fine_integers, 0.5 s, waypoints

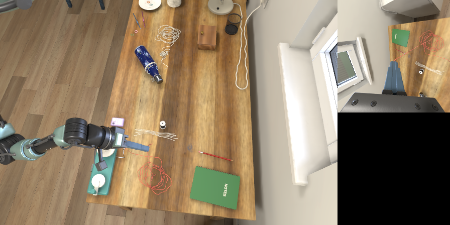R 576 294 1143, 42 57 -71, -59 -42 -69, 0. Camera 839 192 1954, -35 27 -90, 63 78 -1
57574,29379,114265,-21496,9899,-2000,0

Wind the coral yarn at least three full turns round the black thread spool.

57578,29373,118889,-21500,9901,-2003,0
